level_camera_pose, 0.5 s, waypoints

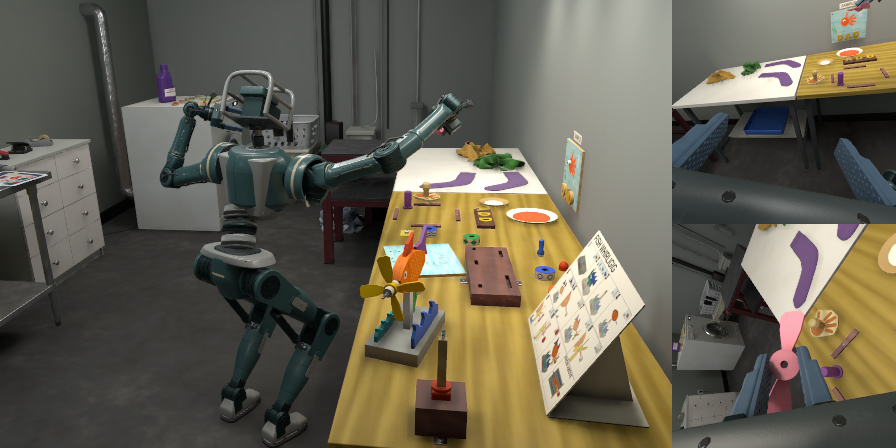R 378 372 2176, -1 53 85, 61 67 -41, 27. L -408 368 2489, 95 27 12, -1 44 -90, 110. Base. Camera 709, -1 32 95, 100 3 0
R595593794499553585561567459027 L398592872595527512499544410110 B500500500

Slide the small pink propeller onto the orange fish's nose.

R594588794500551586557571458000
